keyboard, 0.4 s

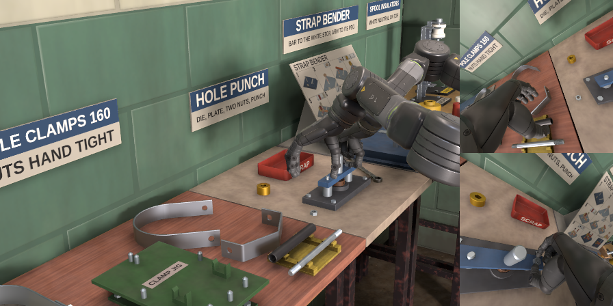R 299 549 1437, 0 100 0, -48 0 88, 7, tips 17 31 107, 18 62 108, 6 43 74, -10 40 66, -21 39 59. L 170 453 1168, 0 100 0, 93 0 -38, 66, tips 15 -6 125, 21 -89 126, 4 -85 125, -13 -86 122, -27 -87 109. Base. Camera 606, -1 33 95, 100 4 0

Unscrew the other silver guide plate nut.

R> a1 w1 q38 x7 thumb 1 10 -5 index 2 -9 -5 middle 0 0 -5 ring 0 0 -4 little 0 1 -3 L> x17 thumb 0 -4 0 index 0 5 0 middle 0 3 0 ring 0 3 0 little 0 4 0
